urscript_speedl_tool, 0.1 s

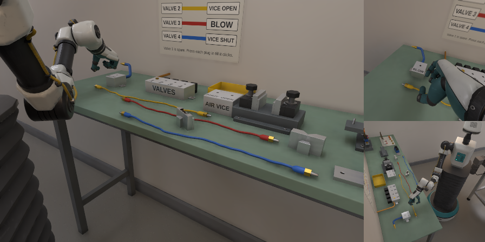R -327 225 1018, -35 87 35, 59 -9 80, 17, tips 17 24 106, 17 70 107, 6 44 74, -10 40 66, -21 39 60. Base. Camera 1181, 0 41 91, 100 0 0

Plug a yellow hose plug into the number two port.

speedl(in_tool([-0.002, -0.002, -0.004, 0.00, 0.00, 0.00]), a=5)
rq_move(209)
set_thumb([0.000, 0.000, 0.000])
set_index([0.000, 0.000, 0.000])
set_middle([0.000, 0.000, 0.000])
set_ring([0.000, 0.000, 0.000])
set_little([0.000, 0.000, 0.000])
set_base([0.017, 0.010, 0.07])
